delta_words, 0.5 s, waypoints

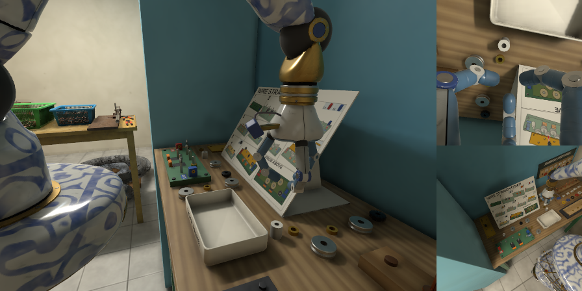R 133 181 353, 0 100 0, 1 0 100, 30, tips 0 -23 132, 20 11 133, -20 11 132. Base. Camera 280, 0 29 96, 100 -1 0

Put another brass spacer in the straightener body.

R right 15 down 44 near 19 cw 5 open 1t500500500i501500500m501500500 B500500500
